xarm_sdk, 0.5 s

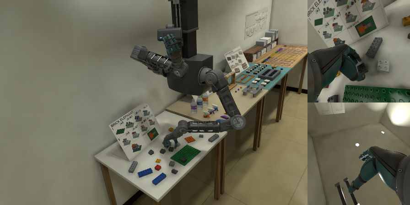R 396 159 1603, 11 -41 91, 63 73 25, 96, tips 15 -12 123, 21 106 124, 4 106 125, -13 107 122. L 317 57 796, -1 0 -100, -37 93 0, 44, tips 15 -17 124, 24 -76 126, 6 -76 125, -10 -40 66. Base. Camera 1350 999 1862, -62 -64 -44, -68 73 -11
right.set_servo_cartesian([396.2, 159.1, 1602.7, 15.6, 19.9, -35.5])
right.set_gripper_position(850)
right.move_thumb(15.0, -12.0, 123.1)
right.move_index(21.1, 105.6, 124.2)
right.move_middle(4.0, 106.3, 125.3)
right.move_ring(-12.5, 106.7, 121.6)
left.set_servo_cartesian([316.9, 57.0, 795.9, 179.7, -0.4, -158.0])
left.set_gripper_position(387)
left.move_thumb(15.4, -17.0, 124.2)
left.move_index(23.5, -75.8, 125.5)
left.move_middle(6.4, -75.8, 125.3)
left.move_ring(-10.2, -40.5, 65.7)
base.move(0.0, 0.0, 0.0)

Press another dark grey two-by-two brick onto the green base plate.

right.set_servo_cartesian([396.3, 159.2, 1602.7, 15.6, 19.9, -35.5])
right.move_thumb(14.9, -12.0, 123.1)
left.set_servo_cartesian([315.8, 58.1, 781.2, 179.4, -0.4, -158.0])
left.set_gripper_position(251)
left.move_thumb(14.5, -24.2, 124.2)
left.move_index(23.5, -65.9, 125.5)
left.move_middle(6.3, -66.4, 125.3)
left.move_ring(-10.1, -40.4, 65.8)
base.move(-0.1, 0.0, 0.0)
